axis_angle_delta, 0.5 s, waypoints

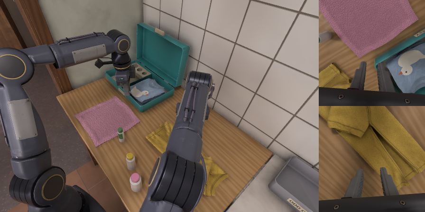R 571 75 106, 0 -1 -100, -80 60 0, 30. L 476 359 156, 4 -4 -100, 64 77 0, 20. Base. Camera 182 -180 670, 47 53 -71, 77 -64 3

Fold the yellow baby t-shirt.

right position: -3.2 7.8 -2.0; rotation: 0.00 -0.01 -1.00 34.2
left position: -2.5 4.9 1.2; rotation: -0.11 -0.23 0.97 22.8
base: 0.0 0.0 0.0
